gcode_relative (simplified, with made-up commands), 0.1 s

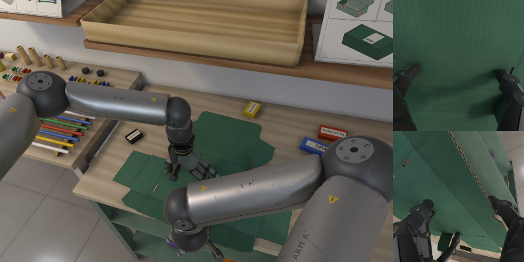R 413 -85 37, 44 10 -89, -79 52 -33, 79, tips 0 -47 145, 23 102 129, 0 49 147, -23 102 129. L 553 16 18, 1 0 -100, 5 100 0, 112, tips 0 66 145, 23 -103 129, 0 -64 145, -23 -103 129. Base. Camera 142 -216 763, 61 27 -75, 35 -94 -6

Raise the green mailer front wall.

T1 G91 G1 X5.9 Y-2.0 Z7.9 A1.2 B2.8 C-1.7 S64.3
T1 M100 (middle) 0.0 -1.0 -0.7
T2 G91 G1 X0.0 Y0.0 Z0.0 A0.0 B0.0 C0.0 S111.9
